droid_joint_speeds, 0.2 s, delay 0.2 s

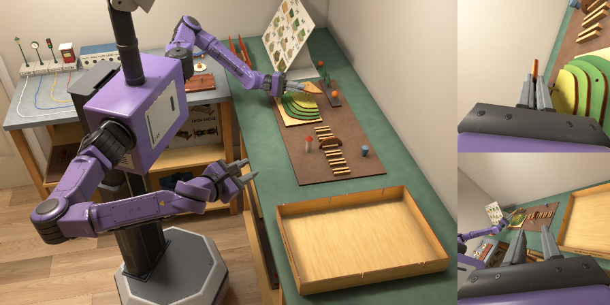R joints 129 81 64 109 141 59 -52, 504 -215 1215, 32 90 -30, 81 -42 -40, 30. L joints 88 115 54 116 -97 37 76, 450 534 969, 100 8 -4, -3 -22 -98, 7. Torso joints 769. Base. Camera 832 -1015 2053, -32 67 -67, 92 38 -6

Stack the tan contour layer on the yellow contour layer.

[0.00, 0.01, 0.00, 0.01, 0.00, 0.00, 0.00, 0.69, -0.02, -0.09, -0.07, -0.17, -0.31, 0.18, -0.04, 0.99, 0.000, 0.000, 0.000, 0.00]
